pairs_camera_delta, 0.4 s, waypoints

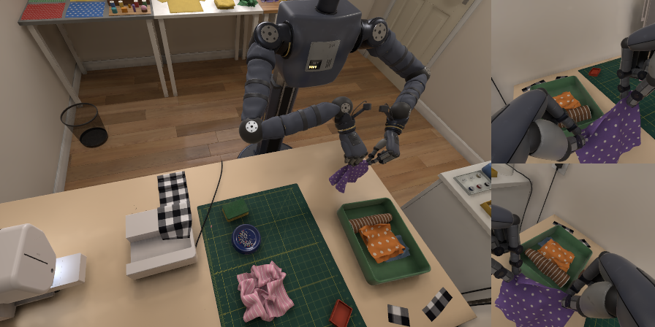R 403 -4 912, 11 62 78, 40 69 -61, 0, tips 16 40 126, 16 55 126, 7 45 62, -10 43 56, -22 42 50. L 498 -7 960, -56 65 51, -18 -70 70, 0, tips 16 -37 125, 17 -51 126, 6 -45 63, -10 -43 56, -22 -42 51. Base. Camera 1677, 8 -58 -81

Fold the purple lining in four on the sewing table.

R: position x=-1 y=-2 z=+0 rotation rx=-0.3 ry=-5.7 rz=+3.6 thumb thumb_x=+0 thumb_y=+17 thumb_z=-5 index index_x=+3 index_y=-14 index_z=-5 middle middle_x=+0 middle_y=+0 middle_z=+1 ring ring_x=+0 ring_y=+0 ring_z=+0 little little_x=+0 little_y=+0 little_z=+0 | L: position x=-13 y=+8 z=+13 rotation rx=-0.9 ry=-6.9 rz=+4.2 thumb thumb_x=+0 thumb_y=-13 thumb_z=-4 index index_x=+2 index_y=+14 index_z=-5 middle middle_x=+0 middle_y=+0 middle_z=+1 ring ring_x=+0 ring_y=+0 ring_z=+0 little little_x=+0 little_y=+0 little_z=+0 | base forward=+0 left=+0 turn_left=+0.0
